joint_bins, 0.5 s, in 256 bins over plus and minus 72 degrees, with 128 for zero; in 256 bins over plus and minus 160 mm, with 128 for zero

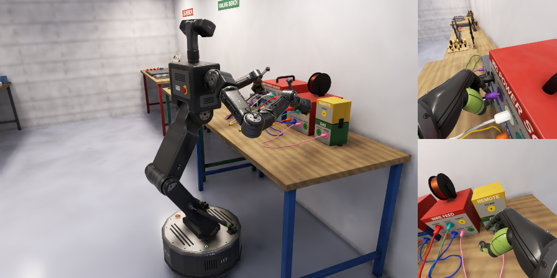R joints -18 60 22 120 62 -45 69, 465 -355 1017, 42 67 -61, 84 -54 -1, 19, tips 15 23 124, 15 71 125, 6 43 74, -10 40 66, -21 39 60. L joints 56 4 -27 61 -18 -88 106, 713 211 985, 54 -9 -83, -19 -98 -2, 4, tips 14 -34 123, 16 -59 125, 7 -46 62, -10 -43 56, -22 -42 51. Torso joints 450. Base. Camera -801 -1458 1457, 49 80 -34, 84 -54 -5

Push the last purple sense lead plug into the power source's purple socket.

128 128 128 128 128 128 128 50 128 128 128 128 128 128 128 128 128 128 128 128 128 128 128 131 126 128 122 128 131 129 0 129 125 127 129 131 126 128 128 128 128 128 128 128 128 128 128 128 128 128
